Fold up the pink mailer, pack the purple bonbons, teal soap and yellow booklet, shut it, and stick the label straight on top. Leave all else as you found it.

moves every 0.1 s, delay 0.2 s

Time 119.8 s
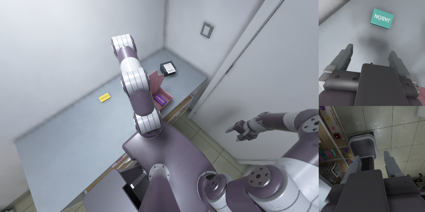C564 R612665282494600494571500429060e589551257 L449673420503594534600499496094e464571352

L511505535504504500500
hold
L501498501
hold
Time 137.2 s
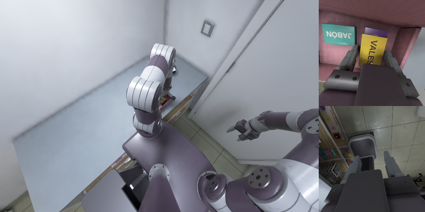C564 R612662282494600494571500429060e588549256 L501688361485598515571500570069e502566331

hold
L500495499
L501474498
L504454497499502500500
L513451493497512500500
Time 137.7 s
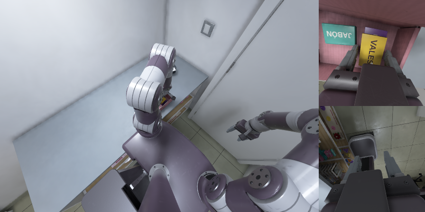C564 R612662282494600494571500429060e588549256 L501686361485598515571500570069e502565330

L524460490495523500497
L533475489493531500500
L537488488491535500496
L537494488491536500500
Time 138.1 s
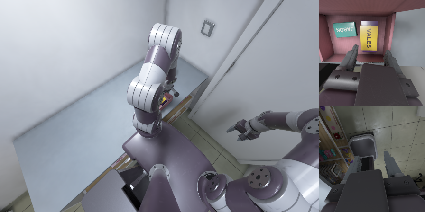C563 R612662282494600494571500429060e588549257 L509668359488598514585502553066e503548326

L537495487492537499500
L537495487492537499500
L538495487491537499497
L538494487491537499500
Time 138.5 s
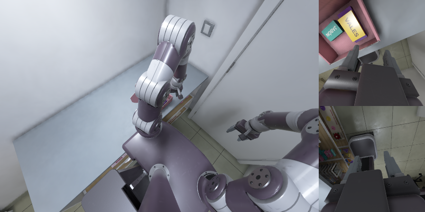C564 R612662282494600494571500429060e587549256 L524665354493600507600506503064e511544326

L538494487491537499500
L537494488492538499500
L534495488492535499500
L522496492495522499500
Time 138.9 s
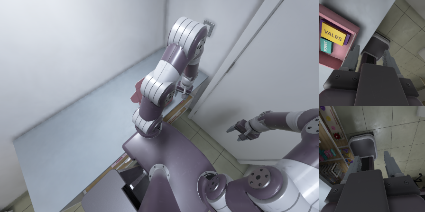C564 R612662282494600494571500429060e587549256 L539663349494600498587504451061e518544325

L508498496497509499500
hold
hold
hold
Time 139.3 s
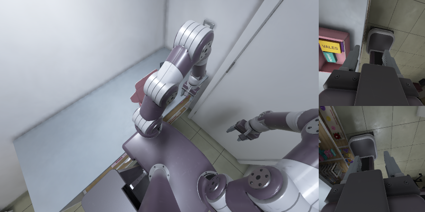C564 R612662282494600494571500429060e587549256 L547662346494600493571500430061e522546324

hold
hold
L499500500
hold
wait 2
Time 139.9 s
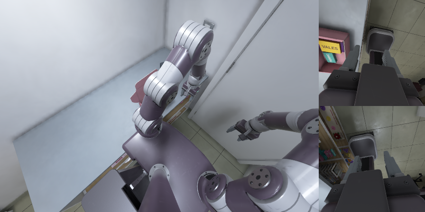C564 R612662282494600494571500429060e587549256 L547662346494600493571500430061e523546324

B500500501
B501498506
B502495513
B503493521
B504491527
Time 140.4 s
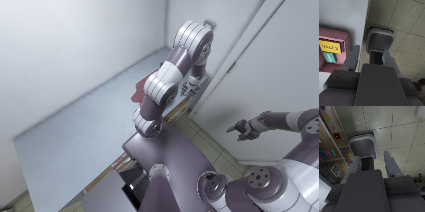C564 R612662282494600494571500429060e587549256 L547662346494600493571499430061e523546324

B505488534
B506486541
B507484547
B508483553
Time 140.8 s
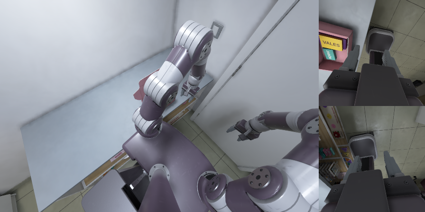C564 R612662282494600494571500429060e587549255 L547662346494600493571499430061e523546324

B509481559
B510479564
B511477568
B512476573
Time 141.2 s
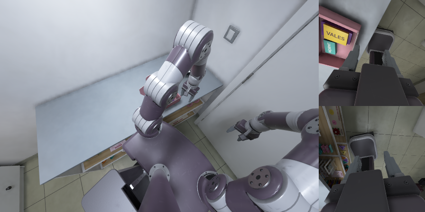C564 R612662282494600494571500429060e587549255 L547662347494600493571499430061e524546324

B512475577
B513473580
B514472583
B514472584
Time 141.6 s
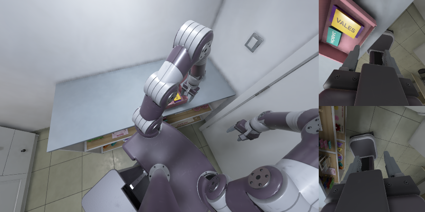C564 R612662282494600494571500429060e586549255 L547662347494600493571499430061e524546324

B514472586
B514472587
B514472588
B514471587
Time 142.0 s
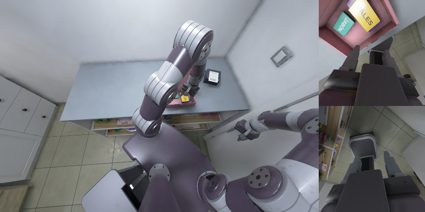C563 R612662282493600494571500429060e586549255 L547662347494600493571499430061e524546324

B514471586
B514472584
B514473584
B513474581
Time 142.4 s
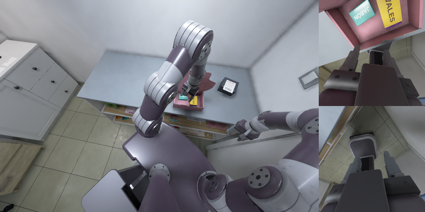C563 R612662282494600494571500429060e586549255 L547662347494600493571499430061e524546324

B512475577
B512476573
B511476570
B510478565
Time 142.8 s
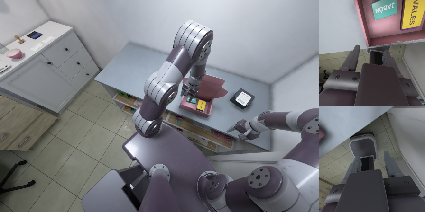C564 R612662282494600494571500429060e586549255 L547662346494600493571499430061e523546324

B509480560
B509482554
B508484548
B507486542
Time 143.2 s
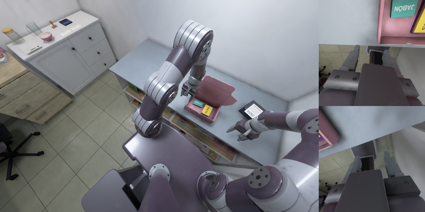C563 R612663282493600494571500429060e586549256 L547662347494600493571500430061e523546324

B505488536
L499499499 B504490529
B503493522
B502495515
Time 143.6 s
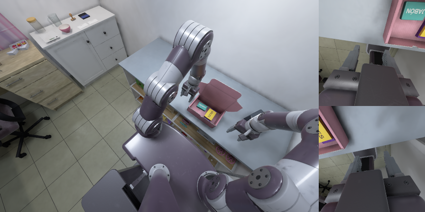C564 R612663282493600494571500429060e587549256 L546662346494600493571499430061e523546324

B501498507
hold
hold
R500497501500498500495 L499496502500502500495
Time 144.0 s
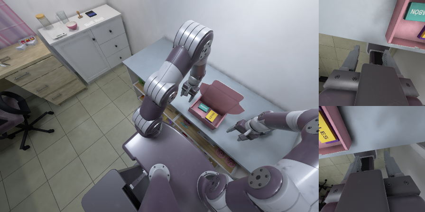C563 R612662282493600494571500429060e587549256 L547662346494600493571500430061e522546324

R505485510502485498500 L500481513502515498500
R511472521504472496494 L502466526504528496495
R513466526504466496500 L506463529505535496500
R513469526504464496497 L511468526505536496495
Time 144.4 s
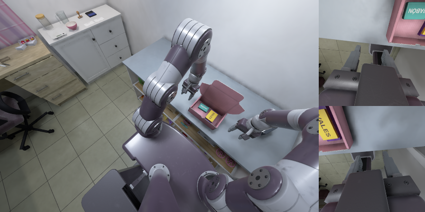C564 R613658285496600495580500440051e586548256 L547657350495600496560500420051e521545323

R515474527504463496500 L517474522505536496500
R515478527505464496500 L522480518505536496500
R514482527505465496500 L526486514505536496500
R514485527505464495500 L529489511505536496500
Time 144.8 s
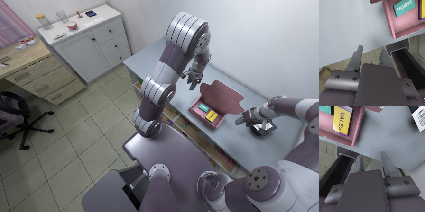C564 R620646297504600500599496488048e583544256 L553645361501600504513503401046e517540321

R514489526505464495500 L531493508505536496500
R513492526505464495497 L533496506505536495500
R513495527505464495500 L535497505505536495500
R512497525504467496500 L533498504505533495500
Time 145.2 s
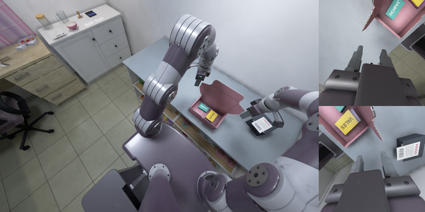C564 R625641308507599510591489539047e584545258 L565641366509599507461510408046e519542322

R508498515503479497500 L521499502503522497500
R503499505502492499500
hold
hold
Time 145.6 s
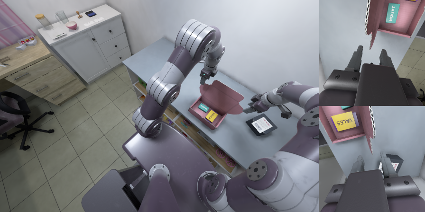C564 R629640316507598517570483570045e586548260 L576641367516598507430516430046e523545323

hold
hold
R499499499
R498499498 L500499499
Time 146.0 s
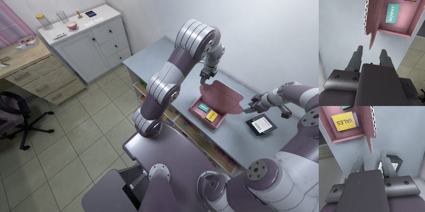C564 R630640317507598517570483570045e587548261 L576641367517598507430517430046e524545323

hold
hold
R499499499
hold
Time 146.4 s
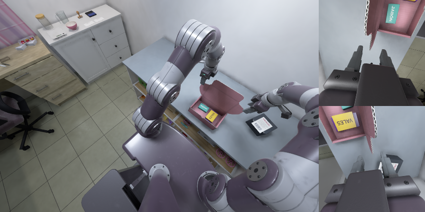C564 R629640316507598518570483570045e587548260 L576641367517598507430517430046e524545323

R500505499497500499491 L499505501501500502489
R503515499494500499500 L498515504502499506500
R505523500491501498491 L498524506502499509491
R506526500490501498500 L499527508501499510500
R503520498491501499500 L497521504501499508500
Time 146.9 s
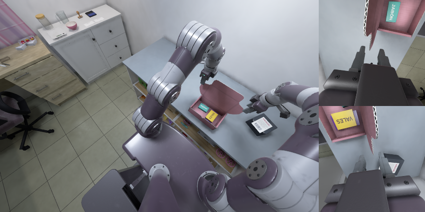C563 R630642316508599513570485570036e588550263 L576643368513599508430515430035e526547325

R497510495495500500500 L495510498500499504500
R494502494498500500474 L494501494500500502474
R496499496500500500500
L498499498500500500500
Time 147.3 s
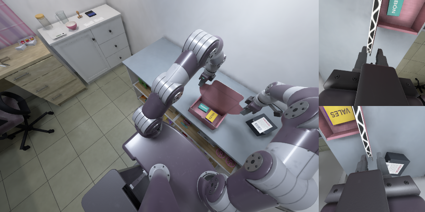C564 R631651315509600501570493571027e589556268 L575653369502600509430508429026e530554327

hold
hold
hold
R497500497501505500500 L498500497500495499500
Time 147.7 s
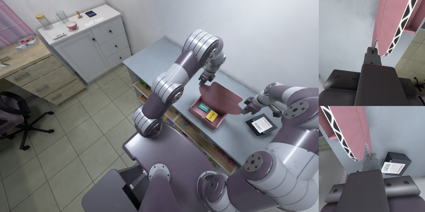C564 R630651315509600501570493571002e590556268 L574652369501600509430507429002e531553327

R494501495501514501500 L495500494499486499500
R490501492501524502500 L493501490499476498500
R487501492501531502500 L493501487498469498500
R484501493501536502500 L493502484498464498500
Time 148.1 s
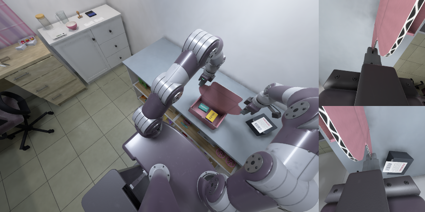C564 R630651314509600501576493564002e589556268 L574653368501600509436507423002e531553327

R482501494501539502500 L495502482497461498500
R481501497501540502500 L498502481497460498500
R480501499501541503500 L500501480497459498500
R481501502502540503500 L503501481497460498500
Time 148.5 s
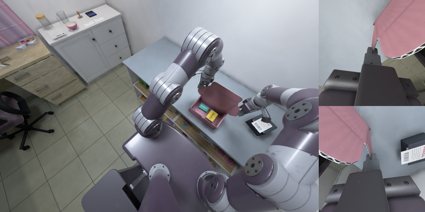C563 R624652312507600500598493520002e587553267 L571653362500600507481507402002e530550325

R482501504502540503500 L505501482497460498500
R484501506501537502500 L507501483497463499500
R486500507501534502500 L508501485497466499500
R487503504504528500500 L505503486500473496500
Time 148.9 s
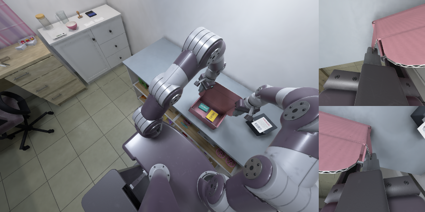C563 R616652312503600500593497463002e584552267 L572653355500600504538503408002e530549321

R487506498509520495500 L499507486505481491500
R487510492512511491500 L493510486509489489500
R488512488512505489500 L488512488511494489500
R490513488510502490500 L487513490510498490500
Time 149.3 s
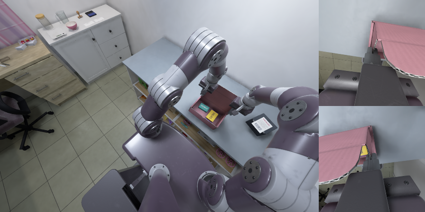C564 R610654314506600506571500429002e580550266 L574654349506600507571500430002e529547317

R491513489508501492500 L489513491508499492500
R491513490506501494500 L490514490506499493500
R491515489505501495500 L490515490504499495500
R492515490503501497518 L490516490502500497500
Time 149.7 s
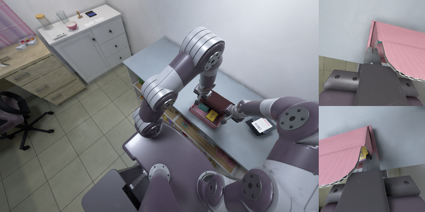C563 R606658311521595523568502427003e574548261 L570659345522595522574499432002e526545313

R495511493501501499500 L493512494500500499500
hold
hold
hold
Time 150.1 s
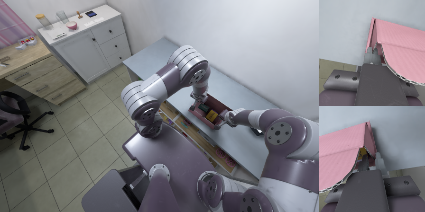C563 R604663308527592528568503426021e571554256 L568663343529592528574497433002e518553307

hold
R497498498499499501500
R488496491498499502500
R484489484496498502494
